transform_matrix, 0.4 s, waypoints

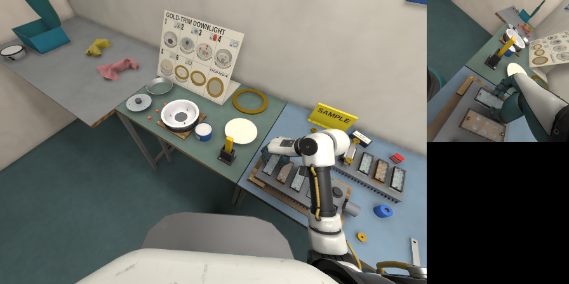R 389 -197 58, -2 -1 -100, 53 85 -2, 28, tips 15 24 124, 23 67 126, 6 67 125, -10 41 61, -21 40 55. Base. Camera 72 2 646, 56 4 -83, 7 -100 0
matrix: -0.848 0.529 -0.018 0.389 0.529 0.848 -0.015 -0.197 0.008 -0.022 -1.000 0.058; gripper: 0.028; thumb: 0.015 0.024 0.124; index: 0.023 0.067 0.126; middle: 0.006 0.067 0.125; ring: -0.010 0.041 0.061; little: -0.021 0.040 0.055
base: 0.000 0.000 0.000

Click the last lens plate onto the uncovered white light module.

matrix: -0.849 0.529 -0.016 0.390 0.529 0.849 -0.013 -0.198 0.007 -0.019 -1.000 0.060; gripper: 0.009; thumb: 0.015 0.030 0.123; index: 0.022 0.060 0.124; middle: 0.006 0.062 0.123; ring: -0.010 0.041 0.062; little: -0.021 0.040 0.056
